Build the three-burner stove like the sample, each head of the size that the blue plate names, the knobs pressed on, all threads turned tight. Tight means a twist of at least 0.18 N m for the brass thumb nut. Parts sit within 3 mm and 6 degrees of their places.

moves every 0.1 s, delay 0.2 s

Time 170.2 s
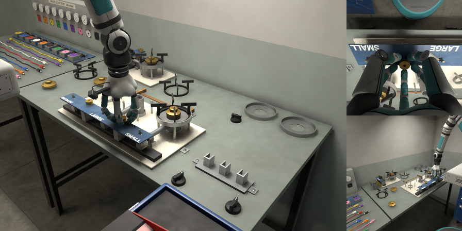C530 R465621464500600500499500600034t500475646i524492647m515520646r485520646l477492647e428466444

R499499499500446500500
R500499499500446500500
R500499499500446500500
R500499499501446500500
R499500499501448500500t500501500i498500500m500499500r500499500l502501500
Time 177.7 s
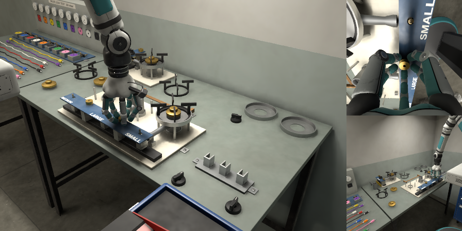C530 R465622464500600500400500498031t500476646i523493646m514519647r486519647l477493646e429466444

Rt500505500i495501500m497496500r503495500l504501500
Rt500505500i495502500m500500499r500499499l504501500
R500499499t500499500i500501500m500500499r500500499l504502500
R500499499500504500500t500503498i495502497m496495497r504495497l503501498
R499500499500522500500t500507496i490503494m492489494r509489494l509503495
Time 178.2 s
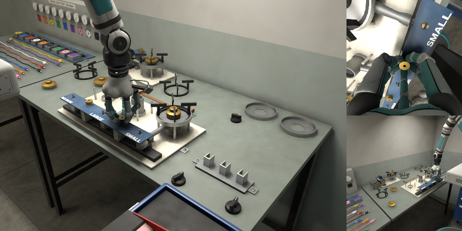C530 R465621464500600500403500477022t500483647i519494648m512516647r488516647l482494647e429466444

R499500499500542500500t500510495i486504492m490486492r510486492l513504492
R500499499500552500500i486505492
R500499499500554500500t500511495i485506492m489487492r510486492l514504492
R500499499500555500500r510486491
R500499499500555500500t500510494
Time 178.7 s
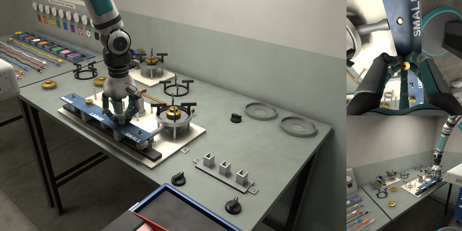C530 R465622464500600500407500537019t500483646i517493646m512514647r489514647l483495646e429466444

R500499500500554500500l514503492
R500499500500554499500
R500499500500554499500
R500499499500554500500
R500499499500554500500
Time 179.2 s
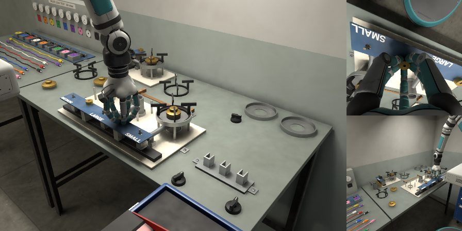C530 R465622464500600500482500598019t500483646i518493647m511514647r489514647l483494646e429466444

R500499499500554500500
R500499500500554500500
R500499500500555500500
R500499499500555499500m489489491
R500499499500554499500
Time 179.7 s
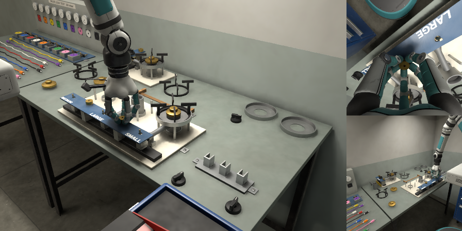C530 R465622464500600500573500568019t500482646i517493647m511513647r489513647l483494646e429466444

R500498500500554500500
R500498499500554500500
R500499499500554500500
R500498499501554500500
R500498499501554500500
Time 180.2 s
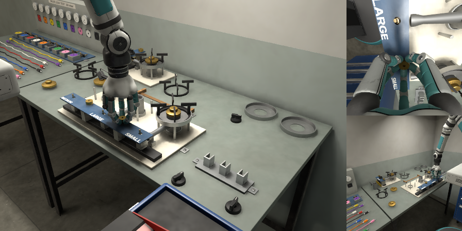C530 R465622464500600500599500485019t500482646i517493647m510514646r489513647l483494646e429466444

R500498500500554500500
R500498500500554500500
R500498500500555500500
R500498499500555500500i486506492l514503493
R500498499500554500500
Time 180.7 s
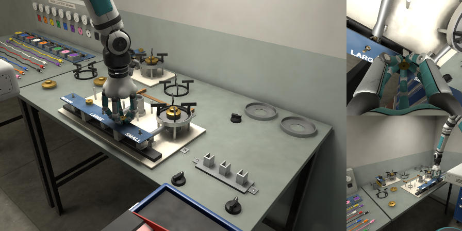C530 R465622464500600500541500409019t500483646i517494646m510514646r488513647l483494646e429466444

R500498500500554500500
R500498500500552500500t500509496i489504494m492491494r509490493l510503495
R500498500500543500500t500503499i496501498m497497498r503497498l504501498
R500498499500531499500t500499500i500499500m500500499r499500500l499500500
R500499499500517499500i501500500m500500499
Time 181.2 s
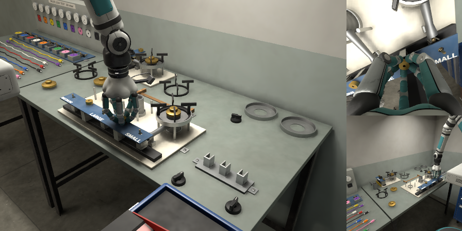C530 R465622464500600500445500416019t500483646i517494646m510514646r488513647l483494646e429466444

R500500499500502500500t500499500i501500500r500500499
R500500499500479500500t500499500i501500500m500501500l500499500
R499499499500458500500t500497500i503499500m501502500r499502500l497498500
R499499499500448500500t500495500i504499500m503504500r497505500l495498500
R499499499500446500500i504499500m503504500r498506499l496499500
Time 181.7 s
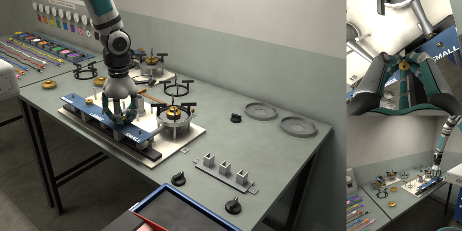C530 R465622464500600500439500421024t500481646i519493647m511516647r486515647l481493647e429466444

R500500499500445500500t500497500m502502500r499504499l498500500
R499500499500445500500r501501500
R499499499500446500500
R499499499500446500500
R500499499500446500500
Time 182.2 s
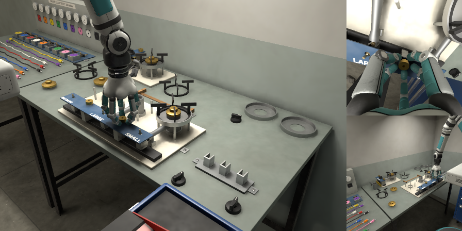C530 R465622464500600500534500406033t500476646i523492647m514520647r485520647l477492647e429466444

R500500499500446500500
R500499499500446500500
R499499499500446500500
R499499499500446500500
R500500500500446500500
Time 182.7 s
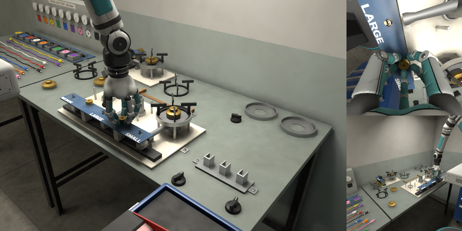C530 R465622464500600500595500468033t500476646i523492647m514520647r486520647l477492647e429466444

R500499500500445500500
R499499499500445500500
R499499499500446500500
R500500499500446500500
R500500499500446500500
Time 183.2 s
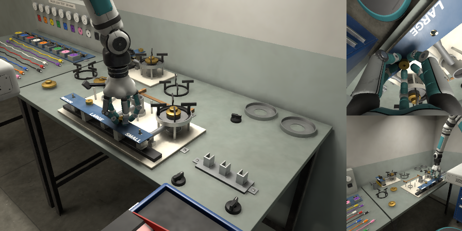C530 R465622464500600500570500571033t500476646i523492647m514520647r486520647l477492647e429466444

R500499499500446500500
R499499499500446500500
R499499499500446500500
R499499499500446500500
R500499500500446500500
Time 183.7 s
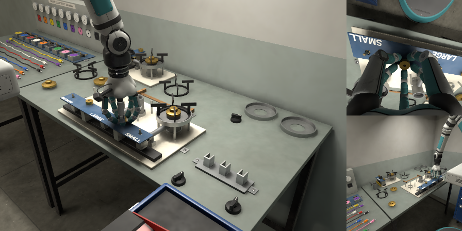C530 R465622464500600500478500598033t500476646i523492647m514520647r486520647l477492647e429466444

R500499500500445500500
R500500499500445500500
R499500499500446500500
R499499499501448500500t500501500i498501500m499499500r502498500l502501500
R499499499501457500500t500505500i495502500m497496500r503495500l505502500
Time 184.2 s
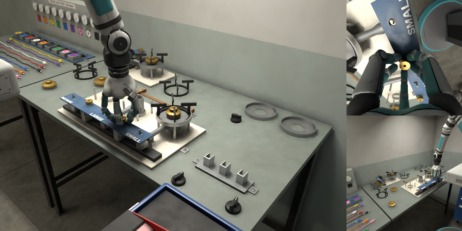C530 R465622464500600500406500534033t500476646i523492647m514520647r486520647l477492647e429466444

R500499499500469500500r503495500l505502500
R500499499500483500500t500505500i495502500m497496500r504495500l505502500
Rt500505500i494502500m497496500r501499499l506502500
Rt500505500m500499500l506502500
Rt500501500i498501499m499498499r503497499l502501499
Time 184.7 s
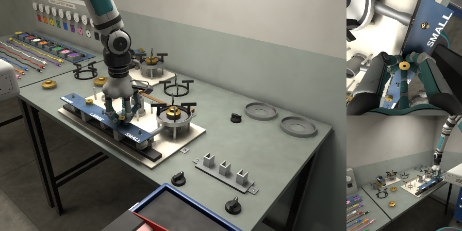C530 R465622464500600500403500476024t500481647i518494647m512516647r488516648l482494647e429466444

R499500499500504500500t500505497i492503495m495493495r507491495l508502495
R499500499500522500500t500510494i484505490m490486491r512484491l515504490
R500500499500542500500t500516490i477508485m486480486r515479485l522507485
R500499499500553500500i477509485l522506486
R500499499500555500500i478510485m485482486
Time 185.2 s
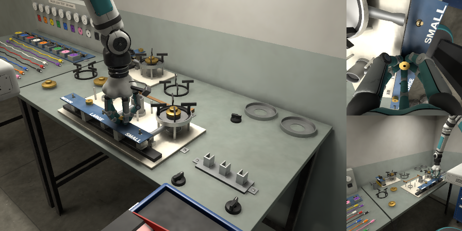C530 R465622464500600500400500498020t500483646i516493647m511515646r489515647l484495646e429466444

R499499499500554500500
R499499499500554500500i478511485l522504486
R499499499500554500500
R499499500500555500500
R500499500500555500500
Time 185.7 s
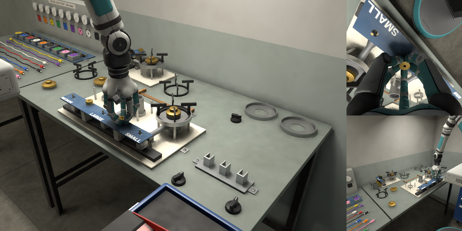C530 R465622464500600500436499577019t500483646i516493647m511514646r489514647l484496646e429466444

R500499500500554500500
R500499500500554500500
R500499500500554500500i479512485m485483486l522504486
R500498500500555500500
R500498500500555500500
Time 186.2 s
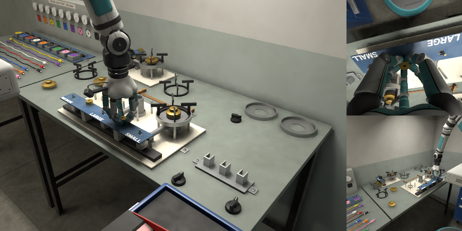C530 R465622464500600500541500591019t500483646i516493647m511514646r489514647l484496646e429466444

R500499500500554500500
R500498500500554500500
R501498500500555500500
R501498500500555500500i479513485m485483487r515482486l522503487
R501498500500554499500
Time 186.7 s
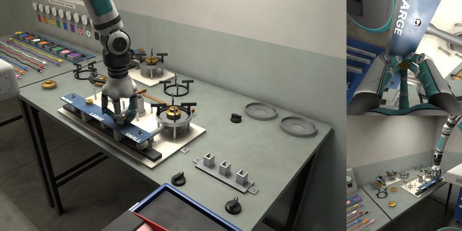C530 R465622464500600500599500515019t500483646i516493647m511514646r489514647l484495646e429466444

R501498500500554499500
R501498500501555500500
R501498499501555500500
R501498499500555500500
R501498499500554499500
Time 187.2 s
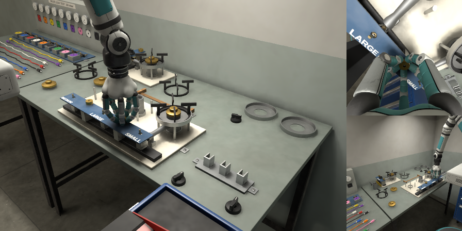C530 R465622464500600500565500424019t500483646i516494647m510514646r488514647l484495646e429466444

R501498499500554499500
R501498499500554500500
R501498499500555500500
R500498499500553499500t500512494i483509490m489487491r513486490l517503490
R500498499500543499500t500504498i494503497m496495497r505495497l506501497
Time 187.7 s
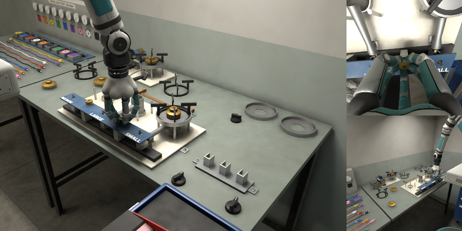C530 R465622464499600500471500404019t500483646i516494647m510514646r488514647l484494646e429466445

R500498499500531500500t500499500i501500500m501500500r500500499l499500500
R500499499500517500500r499500500
R500500499500503500500t500499499m500501499r500500499
R500500499501479500500i501500499m500501499r500500499l500499499
R500500499501457500500t500497499i503500499m501502499r499502499l498498499
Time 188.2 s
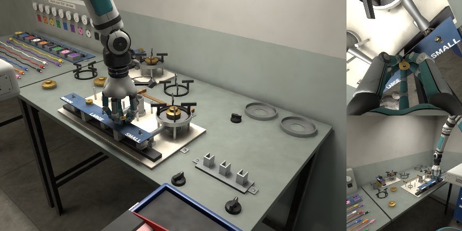C530 R465622464500600500423500437023t500481647i518493647m512516647r487516648l482495647e429466445

R500499499500447500500t500494500i506498499m503504499r497505499l494497499
R499499499500446500500t500495501i505499500m504504500r498505500l493498500
R499499499500446500500m502502501r499503500l495499500
R499499499500446500500l499500501
R500499499500446500500
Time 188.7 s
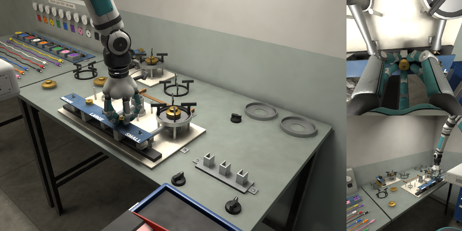C530 R465622464500600500493500400033t500476646i523492646m514520646r485520647l477492646e429466444

R500500499500446500500l501501500
R500500499501446500500
R499499499501445500500
R499499499500445500500
R499499499500446500500
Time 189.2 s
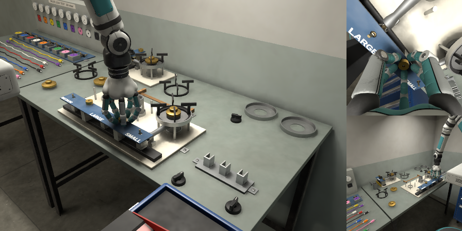C530 R465622464500600500580500440034t500475647i523492646m514520647r485520647l477492646e429466444

R500499500500446500500
R500499499500446500500
R500500499500446500500
R499500499500446500500
R500499499500446500500
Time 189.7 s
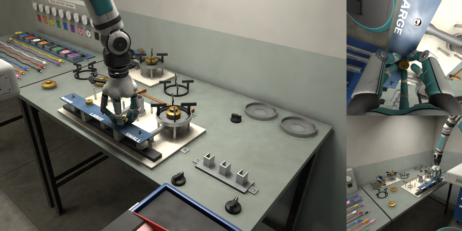C530 R465622464500600500593500536034t500475647i523492646m514520647r485520647l477493646e429466444

R500499499500446500500
R500499499500446500500
R499499500500446500500
R499499500500445500500
R499499499500445500500
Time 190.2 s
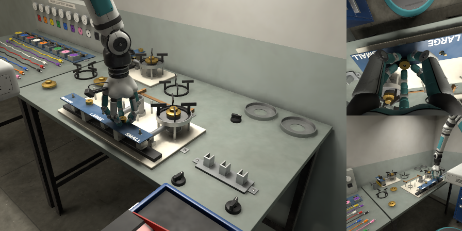C530 R465622464500600500520500598034t500475647i523492646m514520647r485520647l477493646e429466444

R500500499500446500500
R500500499501446500500
R499499499501446500500
R499499499500446500500
R500499499500446499500
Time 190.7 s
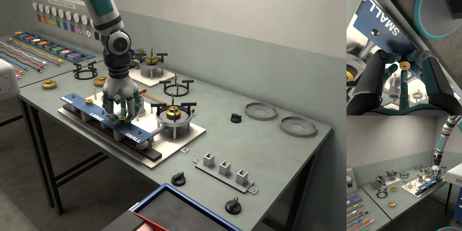C530 R465622464500600500428500569034t500475647i523492646m514520647r485520647l477493646e429466444

R500499499500448500500t500502500i499500500m499498500r501499500l501500500
R499499499500457500500t500505500i496501500m497496500r503496500l504501500
R499500499500468500500t500505500m497496500
R499500499500483500500t500505500i496502500m497495500r503496500l504501500
R500499500t500505500i496502500m497495500r503496500l505501500
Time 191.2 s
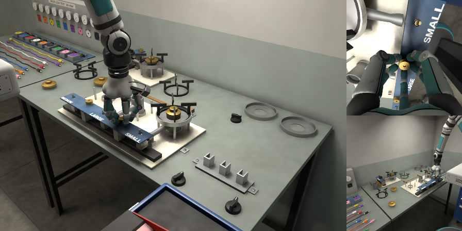C530 R465622464500600500401500487029t500478647i521493646m513518647r486518647l478493647e429466444

Rt500505500i496502500m499499499r503496500l505502500
Rt500500499i496501500r502498500l505502500
R500500499500503500500t500505497i496501497m495493496r504495497l504502497
R500500499500520500500t500510495i488503493m490486492r508488492l512504493
R499499499500539500500t500513493i484505490m488483489r510485489l515505490
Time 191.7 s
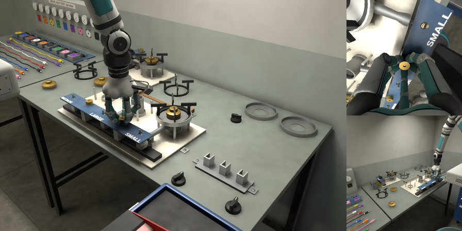C530 R465622464500600500403500478023t500482648i518495647m512517648r489516648l482494647e429466445

R500499499500549499500t500512494m488484490l515504491
R500499499500550499500t500514493i483506490m487483488r510484489l516505490
R500498499501550500500t500515492i481507489m486481487r511483488l518506489
R500498499501550500500t500516491i479507487m485479485r512481486l520507487
R500499499500550500500
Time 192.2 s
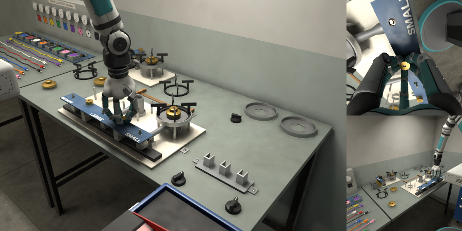C530 R465622464500600500414500550020t500483647i517495646m511515647r490514646l484494646e429466445

R500498500500550500500
R500498500500551500500
R500498500500551500500
R500498500500550500500
R500498500500550500500
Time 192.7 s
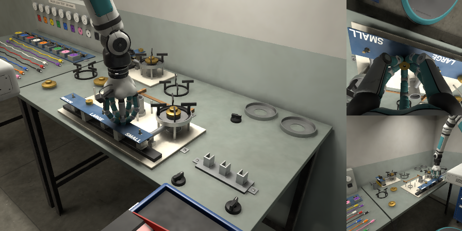C530 R465622464500600500489500599019t500483647i517494646m510515647r490514646l484494646e429466444

R500498500500550500500
R500498500500550499500i480508487m487479486r512482487
R500498500500550499500
R500498500500550500500
R500498500500550500500
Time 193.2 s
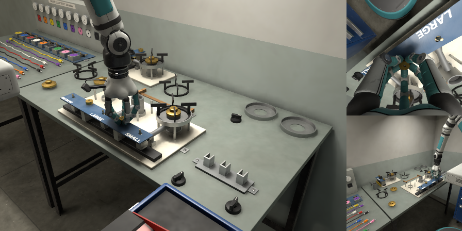C530 R465622464500600500566500575019t500483647i517494646m511515647r490514646l484494646e429466445

R500498500500550499500
R500498500500546499500
R501498500501542500500
R501498500501541500500
R501498500500541499500i481512487m484482486r508479487l520504488
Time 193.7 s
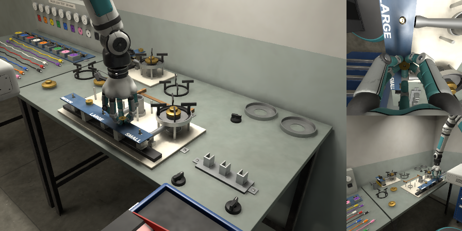C530 R465622464500600500599500487019t500482647i516493646m512514647r492515646l484496646e429466445

R500498499500540499500t500517490i483515487m482485486r506478487l522500487
R500498499500540500500i485518487m481487487r503476487l523496487
R500498499500541500500i486519488m480489488r501474487l524493488
R500498499500539500500i486521487m478490487l524491487
R500498499500530500500i487522487r500473486l524490487
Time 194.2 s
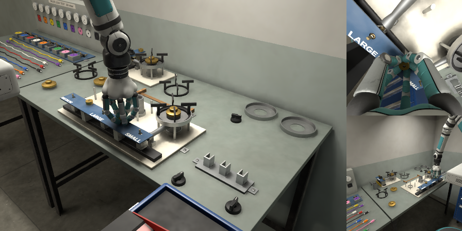C530 R465622464500600500565500424019t500483646i513489645m515509646r496518646l483501645e429466445

R501498499500521500500t501516491i487524487m475492487l524488488
R501498499500515499500t501516491m474493487r504476486l524486488
R501498499500512499500t501516490m473493486l524485487
R501498499501510500500t501517490m472494486
R501498499501509500500
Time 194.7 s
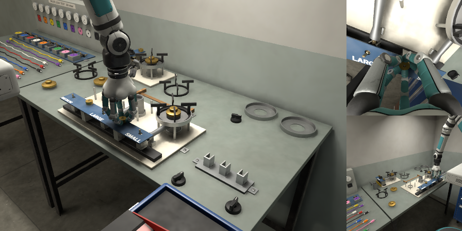C530 R465622464500600500528500404019t500483646i513488645m516508646r491514646l483501645e429466445

R501498499500508500500
R501498499500507500500
R501498499500505500500
R501498499500504499500
hold
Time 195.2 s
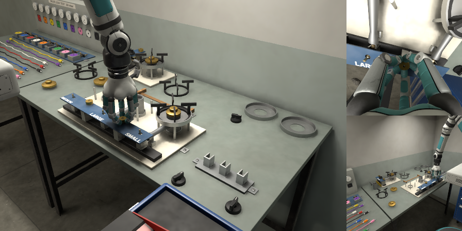C530 R465622464500600500516500401018t500483646i513488645m515510646r490514646l483500645e429466445

Rt501517490r505476485l525487486
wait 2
Rt500509496i491508494m485495494r505488494l514495494
Rt500499500i499500500m500499500r501500500l500500501
Ri501500500m500501500r499500500l500499500
R501498499500502500500m500501500r499500500l499498500
Rt500500499i502501499m500502499r499500499
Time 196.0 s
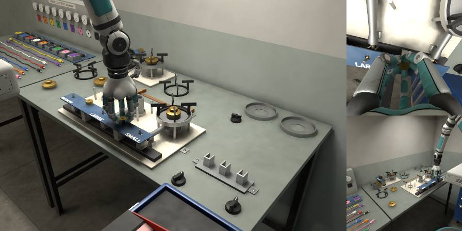C530 R465622464500600500514500401021t500481647i513486645m516509647r490515647l482501646e429466445

Rt500500499l500498499
Rt500496499i505500500m502505500r497503499l497496499
Rt500494499i508502501m501508500r496505499l495494499
Rt500495500i507504502m500508501r496504500l495493500
Rt500498500i505504501m499506500r498502500l498494501
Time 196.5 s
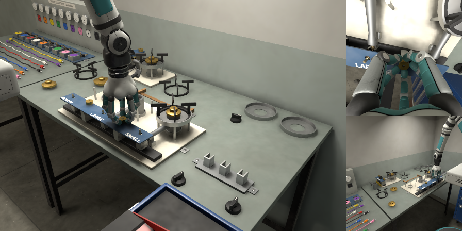C530 R465622464500600500513500401025t500479646i515487645m516512646r488517646l479500646e429466445

Ri503503501r500500501
Rm499501500l501499501
hold
hold
R499489499
R501479498t500498500i503500500m501502500r499502500l498499500
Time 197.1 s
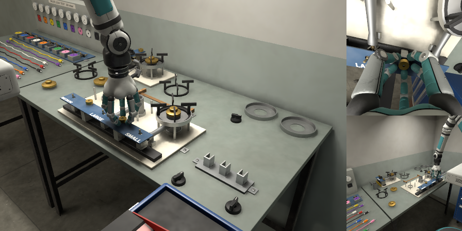C530 R465622464500600500513500401034t500475646i523492647m515520646r485520647l476492647e429466445

R509472491t500494500i506499500m503505500r496505500l495498500
R519473481t500491500i509497500m505508500r495508500l492497500
R534481469500497500500t500491500i509497500m505508500r495508500l492497500
R544491459500495500500r496505500l494498500
R549500454500493501500
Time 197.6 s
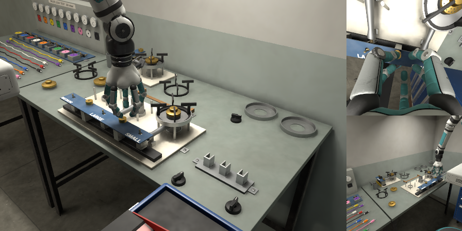C530 R471611459500600500514500401047t500468646i530490647m518525646r482525647l471490647e424461439

R549505454500492500500
R549507455500491500500
R548508455500490499500
R548509454499490499500
R548509454499491499500
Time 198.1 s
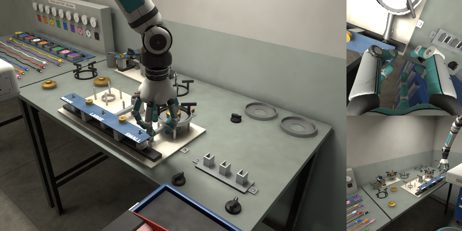C530 R497612435499600501528501404056t500464646i534489647m521529646r479529647l466489647e436467427

R548510455500491499500
R548511456500491499500
R548513456499491499500
R546515457499492499500
R543520459500495499500
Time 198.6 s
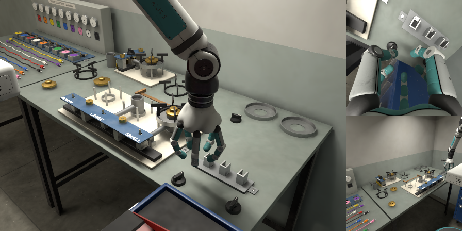C530 R521617413500600501542501409056t500464646i534489647m521529646r479529647l466489647e450482415

R539525463500497499500
R526526475
R513523488
R504513497
hold
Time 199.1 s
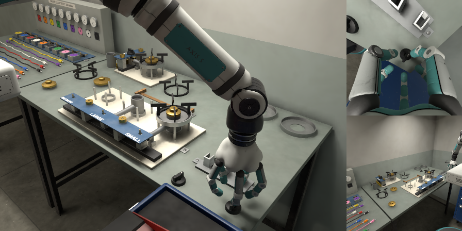C530 R543631392499600501551501414056t500464646i534489647m521529646r479529647l466489647e461507404

hold
hold
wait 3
R498498500
hold
hold
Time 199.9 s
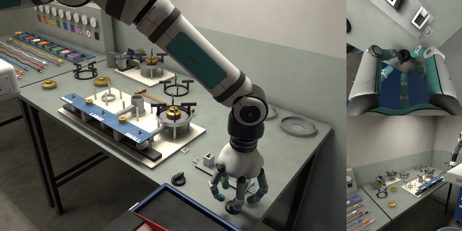C530 R544633392500600500550500414056t500464646i534489647m521529646r479529647l466489647e462511404

hold
R499511500
R498522500
R498524500
R499517500
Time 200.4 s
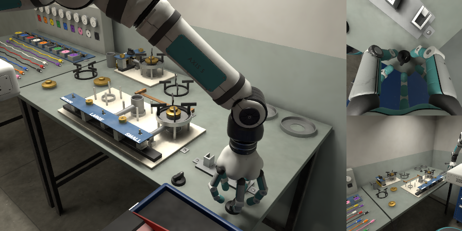C530 R544634392500600500550500414056t500464646i534489647m521529646r479529647l466489647e462512404

R499509500
hold
R499501500500499500500
Rt500501500i499501500m499499500r501499500l501501500
Rt500504500i496502500m498496500r503497500l504502500
